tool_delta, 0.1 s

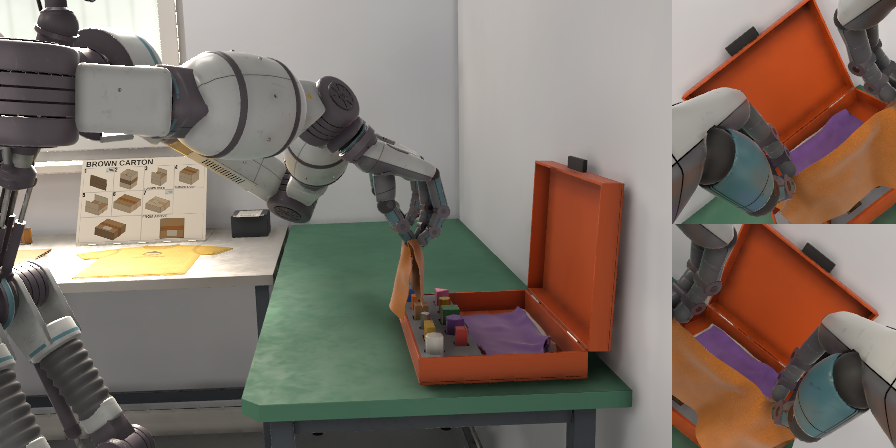R 119 234 1159, 13 99 2, 97 -13 19, 0, tips 22 49 152, 30 68 154, 6 67 153. L 117 232 1325, 14 99 -3, -98 14 16, 0, tips 21 -51 151, 29 -68 154, 6 -65 153. Camera 461, -1 18 98, 100 4 0

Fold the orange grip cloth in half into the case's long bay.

R504516503498500500500t500506498i500494498m500499499 L490486502502500500500t502494498i500506498m500500500
